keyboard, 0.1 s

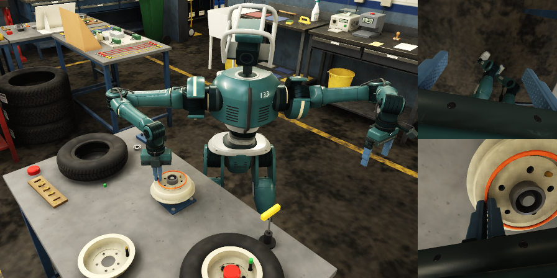R -191 814 1027, -1 100 -2, 100 1 3, 4. L 599 677 979, 0 100 0, -84 0 -54, 110. Base. Camera 922, 0 53 85, 100 -1 0

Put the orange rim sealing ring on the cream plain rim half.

R> f3 x4
